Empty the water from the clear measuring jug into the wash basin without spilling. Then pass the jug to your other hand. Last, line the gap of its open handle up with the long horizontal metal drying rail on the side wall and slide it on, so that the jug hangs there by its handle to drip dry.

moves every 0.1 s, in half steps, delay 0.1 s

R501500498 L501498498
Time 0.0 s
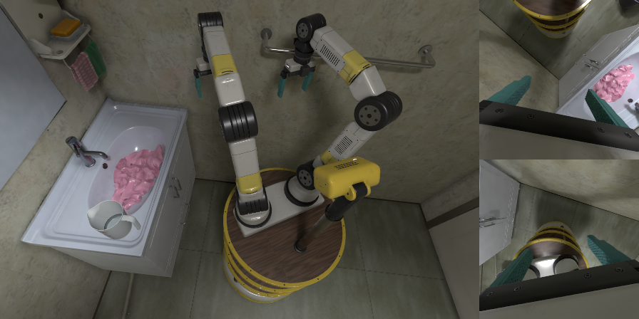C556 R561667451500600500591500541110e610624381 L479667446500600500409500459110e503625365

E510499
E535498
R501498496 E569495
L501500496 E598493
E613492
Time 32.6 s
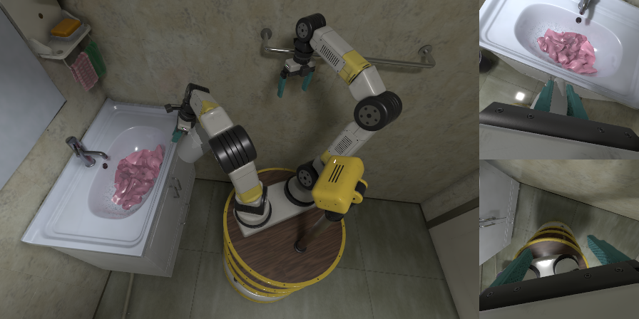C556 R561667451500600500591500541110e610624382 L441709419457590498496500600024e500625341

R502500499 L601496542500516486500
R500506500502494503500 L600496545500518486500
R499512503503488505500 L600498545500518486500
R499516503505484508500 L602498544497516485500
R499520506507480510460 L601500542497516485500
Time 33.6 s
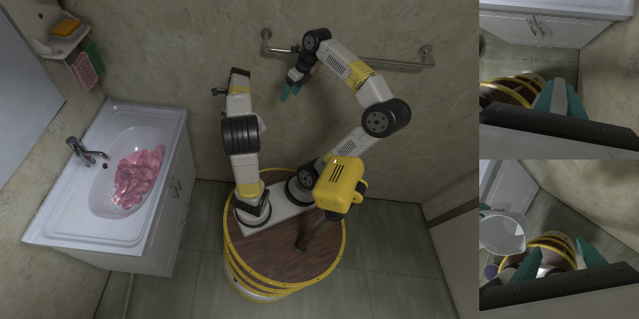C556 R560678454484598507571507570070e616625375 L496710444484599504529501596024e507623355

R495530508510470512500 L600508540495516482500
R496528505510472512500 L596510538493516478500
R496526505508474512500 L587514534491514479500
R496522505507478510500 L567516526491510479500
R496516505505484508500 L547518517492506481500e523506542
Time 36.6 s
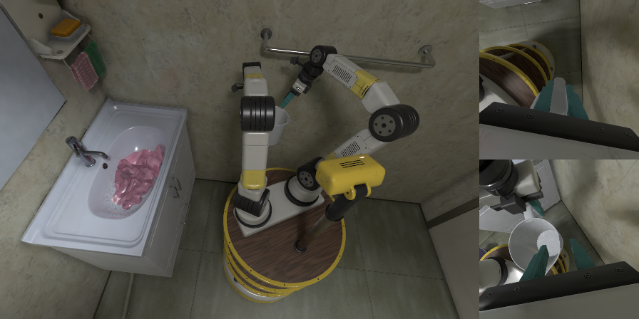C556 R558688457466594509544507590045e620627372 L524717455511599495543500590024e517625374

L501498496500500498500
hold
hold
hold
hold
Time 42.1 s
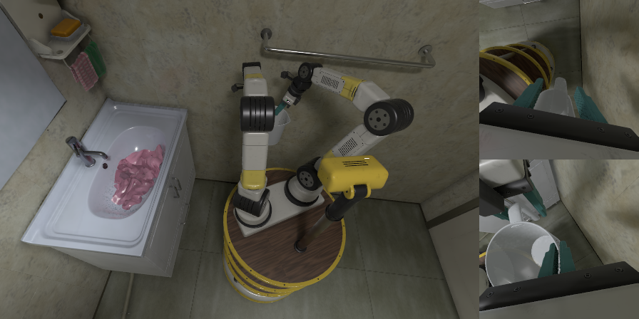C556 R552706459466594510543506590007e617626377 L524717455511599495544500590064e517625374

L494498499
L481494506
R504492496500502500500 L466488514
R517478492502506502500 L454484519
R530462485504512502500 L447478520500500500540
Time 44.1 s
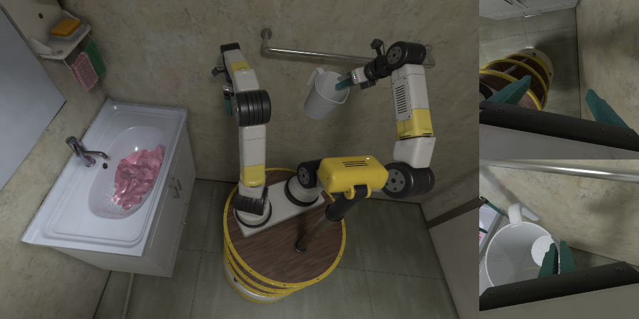C556 R607643439479581555594501534007e623642332 L503704465511599495544499590110e513628383

R571422472510530505500
R571420472510528505500
R571420472510528505500
R571422472510528505500
R570424482510528505500
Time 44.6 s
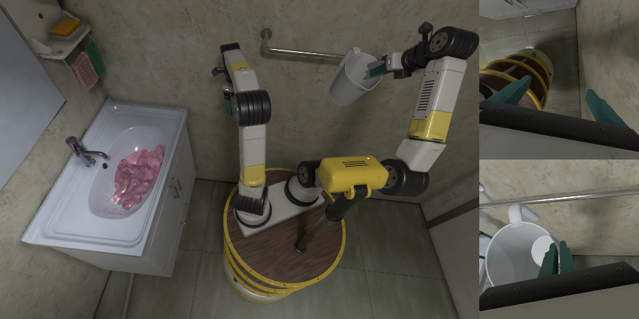C556 R627622431492575566600504508007e617640333 L503704465511599495544499590110e513628383

R568432503508526505500
R557448526506522505500
R535474550504512502500
R516494558504504500500
R507502549
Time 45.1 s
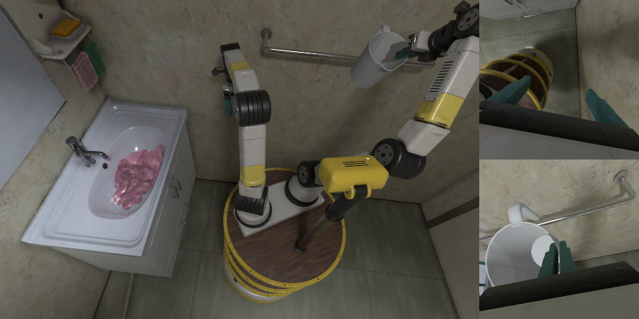C556 R639611440500572569599507492007e617633346 L503704465511599495544499590110e513628383

R503502530
R501500512
hold
hold
hold
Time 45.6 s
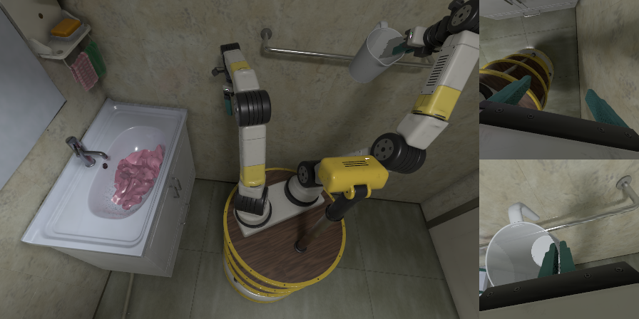C556 R640612444500572570599507492007e617632348 L503704465511599495544499590110e513628383

hold
hold
hold
hold
hold
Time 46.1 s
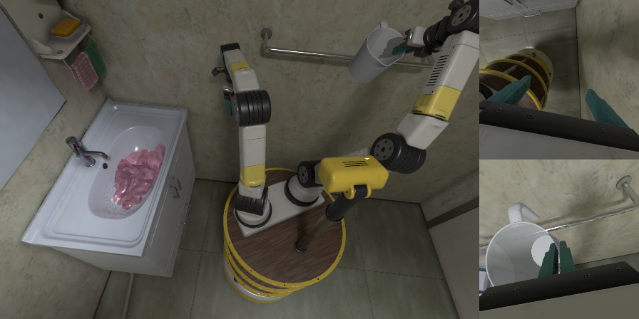C556 R640612444500572570599507492007e617632348 L503704465511599495544499590110e513628383

hold
hold
hold
hold
hold
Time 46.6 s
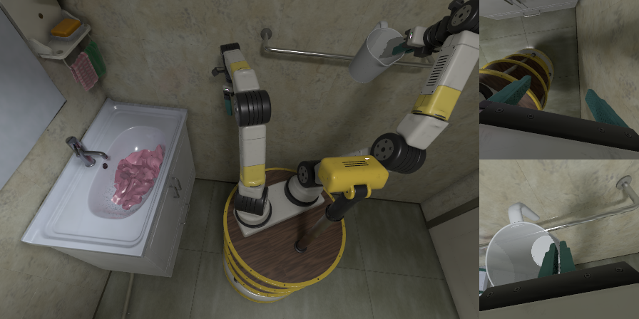C556 R640612444500572570599507492007e617632348 L503704465511599495544499590110e513628383

hold
hold
hold
hold
hold
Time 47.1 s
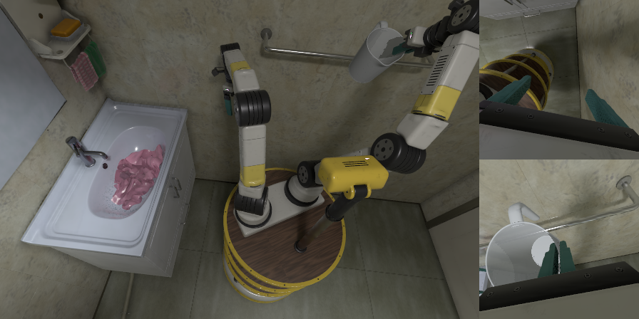C556 R640612444500572570599507492007e617632348 L503704465511599495544499590110e513628383

hold
hold
R500514502
R501530508502500500500
R501542512504500500500
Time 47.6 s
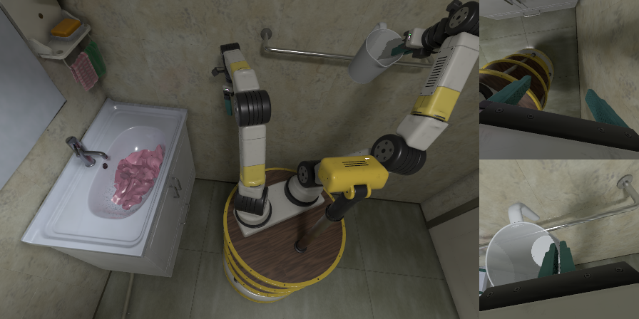C556 R640615446500571570599507492007e617633345 L503704465511599495544499590110e513628383

R501550512506500499500
R500554514510500499500
R500556514514500500500
R502556514516500500500
R502556516518500498500
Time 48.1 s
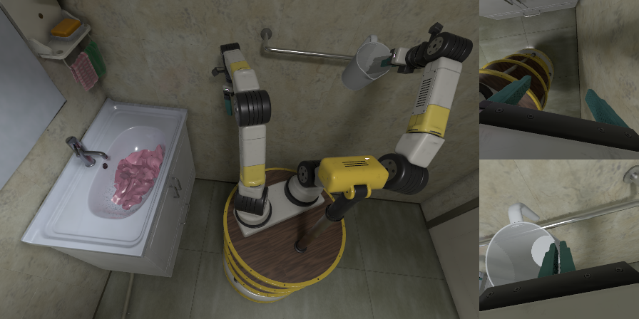C556 R641631451501563577600507493007e618641331 L503704465511599495544499590110e513628383

R502558522522498498500
R503558528526498499500
R503558530526500499500
R503556528526500497500
R503546525525500497500
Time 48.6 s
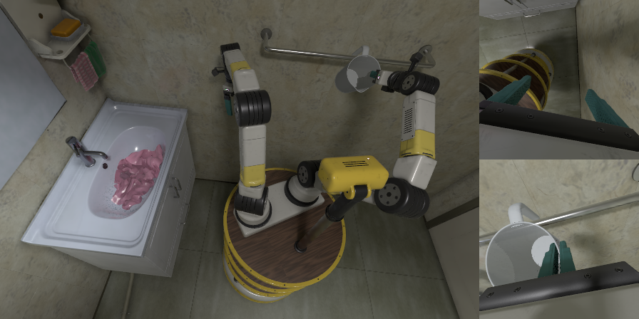C556 R641647459502544590600506495007e621652319 L503704465511599495544499590110e513628383

R502538520520500498500
R500532516516500500500
R500526516514500500500
R503520512512500499500
R501514508510500499500
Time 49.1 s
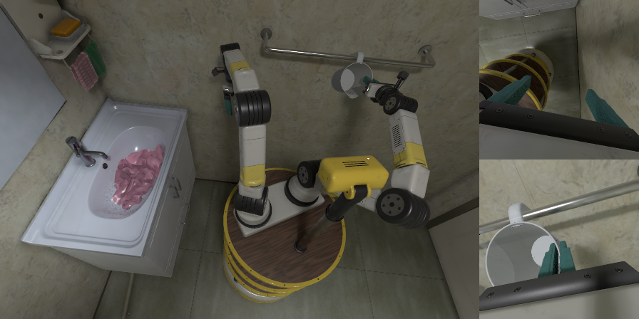C556 R642656465503529596600505495007e624657315 L503704465511599495544499590110e513628383

R500506502
hold
R500498498
hold
hold
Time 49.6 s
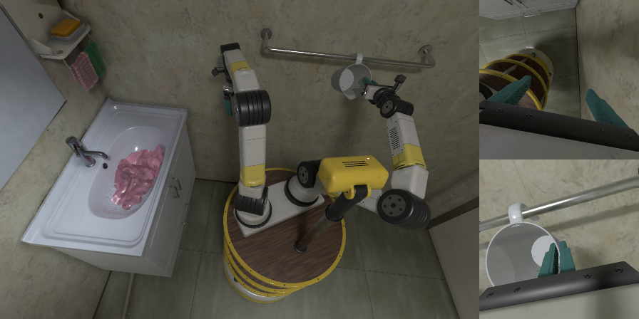C556 R642657466503527596600505495007e624657315 L503704465511599495544499590110e513628383

hold
hold
hold
hold
R498498496500500500538
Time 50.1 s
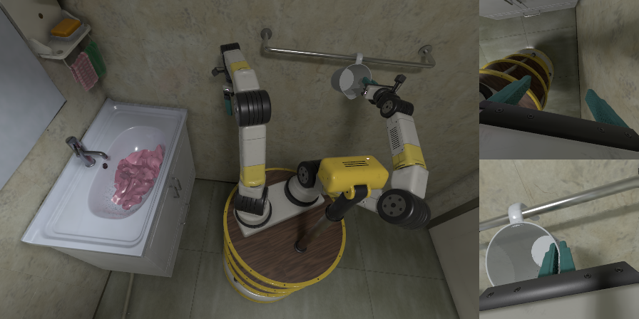C556 R642657466503528596600505495007e624657315 L503704465511599495544499590110e513628383

hold
hold
R500498498
hold
hold
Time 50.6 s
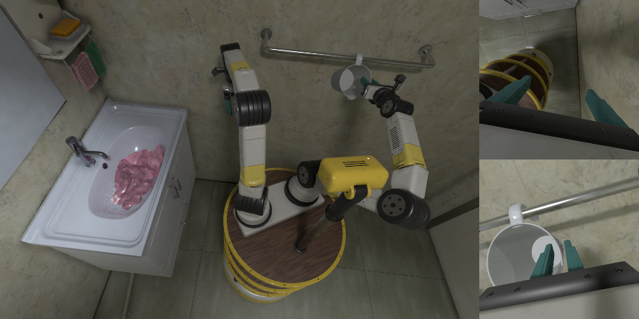C556 R642657466503528596600505495044e624657316 L503704465511599495544499590110e513628383

hold
R500496486
R499492472
R499488458
R498484445
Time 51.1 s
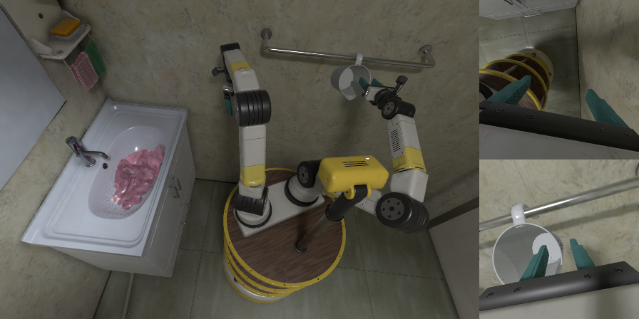C556 R642656461503528596600505495045e623660312 L503704465511599495544499590110e513628383

R499480434
R498478425500500500540
R498480429500500500540
R497482439500498500540
R499486452500498500540
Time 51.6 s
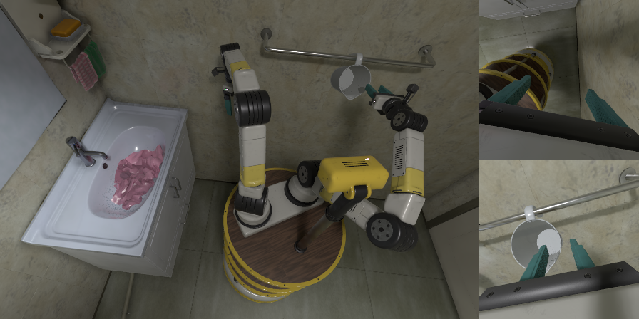C556 R641651443503527596600504496052e619672302 L503704465511599495544499590110e513628383

R500490464500500500540
R498494480500500500536
R499496490
hold
hold
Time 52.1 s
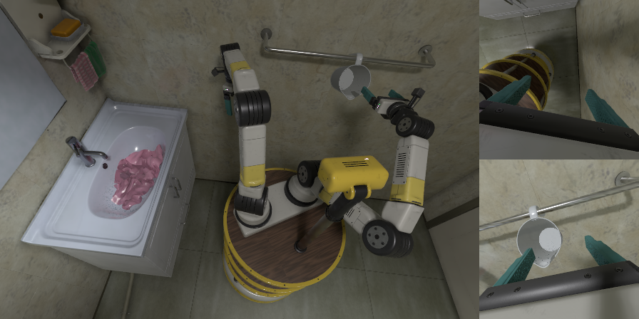C556 R641649438503527596600504496110e617675300 L503704465511599495544499590110e513628383

hold
hold
hold
hold
hold
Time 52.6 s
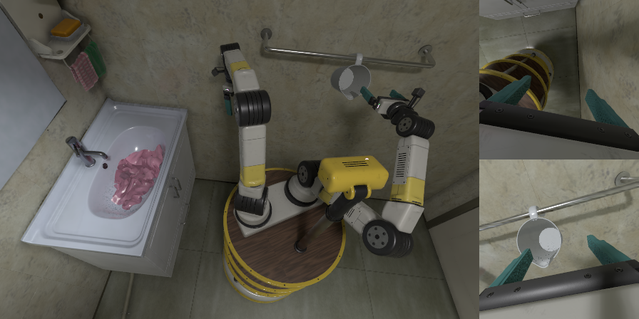C556 R641649438503527596600504496110e617675300 L503704465511599495544499590110e513628383

hold
hold
hold
hold
hold
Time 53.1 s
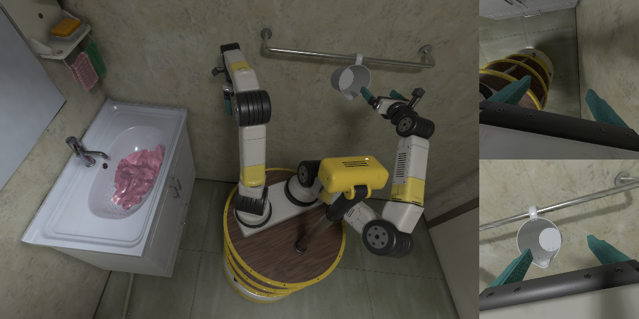C556 R641649438503527596600504496110e617675300 L503704465511599495544499590110e513628383

hold
hold
hold
hold
hold
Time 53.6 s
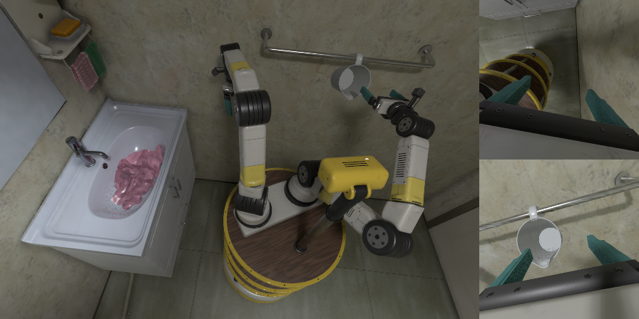C556 R641649438503527596600504496110e617675300 L503704465511599495544499590110e513628383

hold
hold
hold
hold
hold
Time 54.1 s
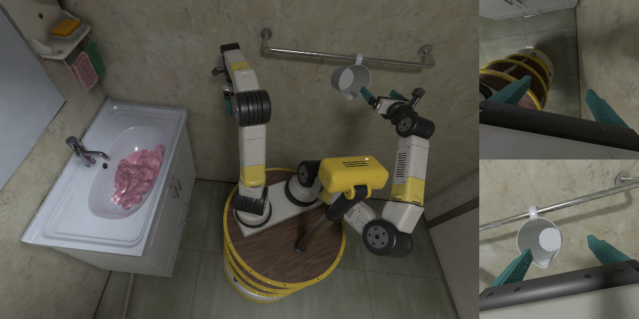C556 R641649438503527596600504496110e617675300 L503704465511599495544499590110e513628383

done
